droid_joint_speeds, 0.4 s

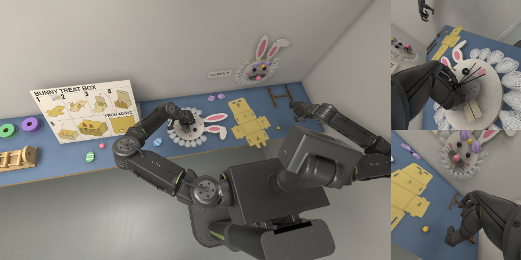R joints 110 101 -116 138 57 -60 45, 389 -348 152, 0 0 -100, 100 0 0, 31, tips 13 9 91, 13 69 91, 5 37 62, -9 34 56, -18 32 50. L joints 82 56 -106 96 122 -47 -72, 472 182 45, 3 -4 -100, 4 100 -4, 6, tips 16 -25 91, 16 -50 92, 5 -37 53, -9 -36 47, -18 -35 43. Torso joints 763. Base. Camera 20 296 1019, 39 -14 -91, -20 -98 7

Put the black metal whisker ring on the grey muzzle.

[0.00, 0.00, 0.00, 0.00, 0.00, 0.00, 0.00, 0.61, 0.000, 0.000, 0.000, 0.000, 0.000, 0.000, 0.000, 0.000, 0.000, 0.000, 0.000, 0.000, 0.000, 0.000, 0.000, -0.07, -0.03, 0.01, -0.05, 0.00, 0.03, -0.05, 1.00, 0.000, 0.000, 0.000, 0.000, 0.000, 0.000, 0.000, 0.000, 0.000, 0.000, 0.000, 0.000, 0.000, 0.000, 0.000, 0.000, 0.000, 0.000, 0.000]
